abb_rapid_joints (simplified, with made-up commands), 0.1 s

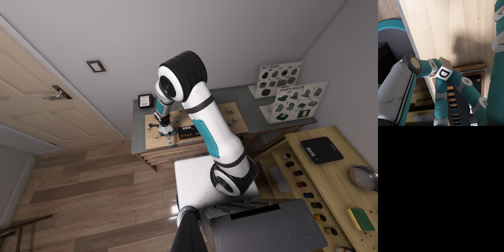R joints -34 40 117 1 23 98, 437 254 922, 0 1 -100, 42 -91 -1, 14, tips 0 -14 147, 96 -31 142, 10 14 147, -8 11 145, -94 -31 143. Torso joints 818. Base. Head -10 60. Camera 8 177 1747, 49 -9 -87, -17 -98 0
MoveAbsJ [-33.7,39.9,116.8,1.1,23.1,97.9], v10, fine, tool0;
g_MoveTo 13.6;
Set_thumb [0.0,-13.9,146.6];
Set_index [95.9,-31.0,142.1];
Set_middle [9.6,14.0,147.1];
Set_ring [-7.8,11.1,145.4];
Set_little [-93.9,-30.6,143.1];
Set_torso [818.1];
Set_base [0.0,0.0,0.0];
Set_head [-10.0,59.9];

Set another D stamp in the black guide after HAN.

MoveAbsJ [-26.8,38.7,119.7,0.5,21.2,79.7], v400, fine, tool0;
g_MoveTo 0.0;
Set_thumb [0.0,-4.4,141.6];
Set_index [92.9,-30.0,143.2];
Set_middle [3.4,4.0,141.1];
Set_ring [-3.4,6.8,142.4];
Set_little [-90.9,-29.6,144.1];
Set_head [-10.1,60.0];
